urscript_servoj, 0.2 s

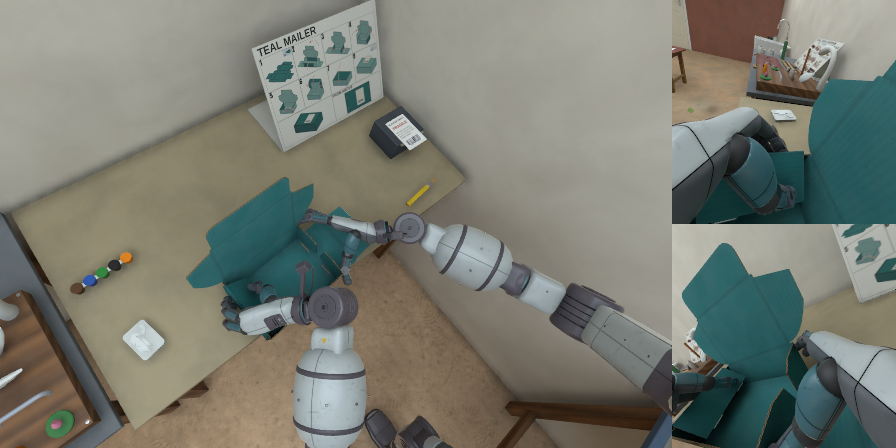R joints 23 35 -29 89 97 -34 5, 639 -102 42, -8 89 -44, 100 9 0, 119, tips 22 -44 130, 30 159 131, 5 160 131. L joints 24 8 -37 99 -40 -98 139, 663 106 58, 71 2 -70, 8 -100 4, 41, tips 18 -26 153, 30 -87 155, 6 -88 155. Torso joints 551. Base. Camera 456 173 950, 22 -37 -90, -62 -76 16
servoj([0.3993, 0.6108, -0.5093, 1.5585, 1.7012, -0.5948, 0.0840]) # right
rq_move(0) # right
set_thumb([0.022, -0.044, 0.130]) # right
set_index([0.030, 0.159, 0.131]) # right
set_middle([0.005, 0.160, 0.131]) # right
servoj([0.4260, 0.1337, -0.6530, 1.7260, -0.7020, -1.7116, 2.4269]) # left
rq_move(166) # left
set_thumb([0.018, -0.026, 0.153]) # left
set_index([0.030, -0.087, 0.155]) # left
set_middle([0.006, -0.088, 0.155]) # left
set_torso([0.551])
set_base([0.000, 0.000, 0.0000])

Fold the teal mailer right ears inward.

servoj([0.3988, 0.6105, -0.5097, 1.5574, 1.7013, -0.5950, 0.0836]) # right
set_index([0.030, 0.160, 0.131]) # right
servoj([0.4242, 0.1340, -0.6539, 1.7260, -0.7030, -1.7118, 2.4272]) # left
rq_move(171) # left
set_thumb([0.020, -0.028, 0.152]) # left
set_index([0.031, -0.087, 0.155]) # left
